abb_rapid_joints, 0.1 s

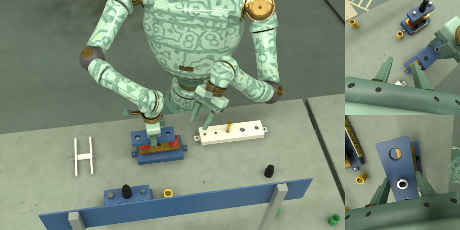R joints 74 18 -80 85 -145 114 97, 476 -64 154, 0 0 -100, -93 -36 0, 56. L joints 41 20 -32 126 88 -138 -102, 456 102 263, 50 -27 -82, -47 -88 0, 44. Torso joints 449. Base. Camera 1324 185 1528, -57 -12 -82, -20 98 0
T_ROB_R: MoveAbsJ [74.4,18.3,-79.7,85.4,-145.1,113.6,96.7], vmax, fine, tool0;
T_ROB_R: g_MoveTo 55.9;
T_ROB_L: MoveAbsJ [41.3,20.0,-32.2,126.3,88.1,-138.0,-102.3], vmax, fine, tool0;
T_ROB_L: g_MoveTo 44.2;
Set_torso [449.2];
Set_base [0.0,0.0,0.0];

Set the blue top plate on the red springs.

T_ROB_R: MoveAbsJ [74.4,18.4,-82.2,90.1,-143.8,112.1,102.5], vmax, fine, tool0;
T_ROB_R: g_MoveTo 45.4;
T_ROB_L: MoveAbsJ [41.0,19.9,-32.2,126.2,87.7,-137.9,-102.6], vmax, fine, tool0;
Set_torso [450.4];
